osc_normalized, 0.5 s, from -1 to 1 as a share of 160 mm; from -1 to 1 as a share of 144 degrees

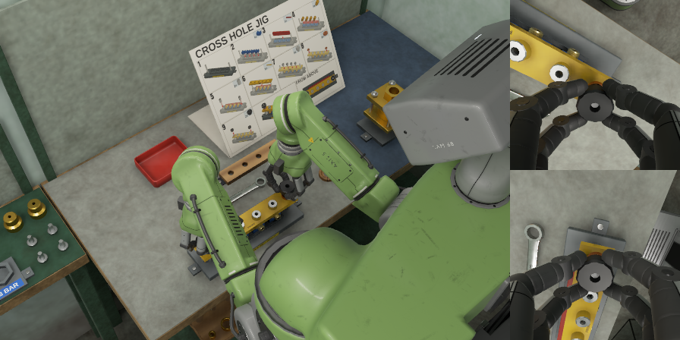R 465 -119 97, 0 0 -100, -97 -25 0, 14, tips 18 -15 145, 18 15 145, -18 15 145, -18 -15 145. L 465 117 97, 0 0 -100, -47 88 0, 13, tips 19 14 145, 18 -15 145, -18 -15 145, -18 15 145. Base. Camera -117 445 1210, 47 -38 -79, -62 -79 1

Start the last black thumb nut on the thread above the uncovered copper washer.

[-0.001, 0.000, -0.007, -0.002, 0.000, -0.405, 1.00, 0.000, 0.000, 0.000, 0.000, 0.000, 0.000, 0.000, 0.000, 0.000, 0.000, 0.000, 0.000, 0.002, 0.000, -0.002, 0.000, 0.001, -0.405, 1.00, 0.000, 0.000, 0.000, 0.000, 0.000, 0.000, 0.000, 0.000, 0.000, 0.000, 0.000, -0.001, 0.000, 0.000, 0.000]
